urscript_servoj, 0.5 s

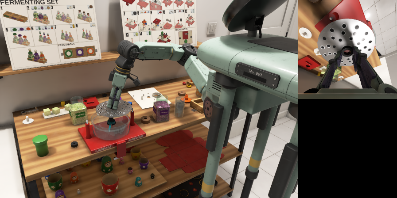R joints 19 108 -69 116 -73 86 -135, 535 336 150, 9 27 -96, -84 54 7, 30. Torso joints 619. Base. Camera -340 696 632, 76 -47 -44, -52 -86 3
servoj([0.3375, 1.8881, -1.2084, 2.0246, -1.2679, 1.4930, -2.3538])
rq_move(192)
set_torso([0.619])
set_base([0.000, 0.000, 0.0000])

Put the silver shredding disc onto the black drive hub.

servoj([0.2914, 1.8751, -1.2322, 2.0384, -1.3046, 1.4548, -2.3642])
rq_move(253)
set_base([0.000, 0.000, -0.0002])
